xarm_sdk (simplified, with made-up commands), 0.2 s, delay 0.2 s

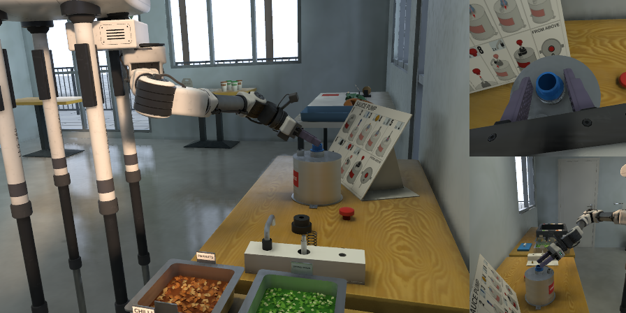R 760 -80 192, 84 5 -55, 5 -100 -2, 44. Base. Camera 519 -1324 467, -1 97 -25, 100 0 -5
arm.set_servo_cartesian([760.4, -80.0, 191.7, -178.2, -56.9, 1.2])
arm.set_gripper_position(336)
base.move(0.0, 0.0, 0.0)

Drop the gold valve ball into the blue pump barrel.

arm.set_servo_cartesian([779.2, -160.5, 231.3, -178.9, -55.7, -13.3])
base.move(-0.1, -0.2, 0.0)
